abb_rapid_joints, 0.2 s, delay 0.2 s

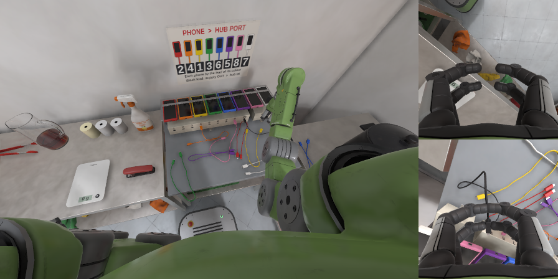R joints 28 14 54 46 116 153 -36, 522 -435 143, 0 1 -100, -54 84 1, 0, tips 18 -5 129, 18 3 129, -18 11 130, -18 -11 130. L joints 75 -31 86 56 124 143 4, 175 554 104, 0 0 -100, -71 71 0, 21, tips 18 18 131, 18 -18 130, -18 -19 130, -18 19 131. Torso joints 708. Base. Camera 99 -14 740, 52 -11 -85, -20 -98 0
T_ROB_R: MoveAbsJ [28.5,13.9,54.4,46.2,115.8,153.3,-35.9], vmax, fine, tool0;
T_ROB_R: g_MoveTo 0.0;
T_ROB_R: Set_thumb [18.2,-5.4,129.1];
T_ROB_R: Set_index [18.4,3.4,129.2];
T_ROB_R: Set_middle [-18.4,10.8,129.6];
T_ROB_R: Set_ring [-18.4,-11.4,129.9];
T_ROB_L: MoveAbsJ [75.3,-31.4,85.8,56.1,124.0,142.9,3.7], vmax, fine, tool0;
T_ROB_L: g_MoveTo 20.8;
T_ROB_L: Set_thumb [18.4,18.5,130.7];
T_ROB_L: Set_index [18.4,-18.4,130.3];
T_ROB_L: Set_middle [-18.4,-18.8,130.3];
T_ROB_L: Set_ring [-18.4,18.7,130.6];
Set_torso [708.1];
Set_base [0.0,0.0,0.0];

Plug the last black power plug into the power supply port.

T_ROB_R: MoveAbsJ [31.3,31.4,20.0,52.3,132.5,130.6,9.5], vmax, fine, tool0;
T_ROB_R: g_MoveTo 0.4;
T_ROB_R: Set_thumb [18.4,15.8,110.7];
T_ROB_R: Set_index [18.4,-28.1,98.2];
T_ROB_R: Set_middle [-18.4,-22.1,99.7];
T_ROB_R: Set_ring [-18.4,21.7,99.1];
T_ROB_L: MoveAbsJ [75.3,-31.5,85.8,56.2,124.0,142.9,3.8], vmax, fine, tool0;
T_ROB_L: g_MoveTo 20.4;
T_ROB_L: Set_thumb [18.4,17.7,130.1];
T_ROB_L: Set_index [18.4,-18.5,130.2];
T_ROB_L: Set_middle [-18.4,-19.1,130.2];
T_ROB_L: Set_ring [-18.4,18.6,130.6];
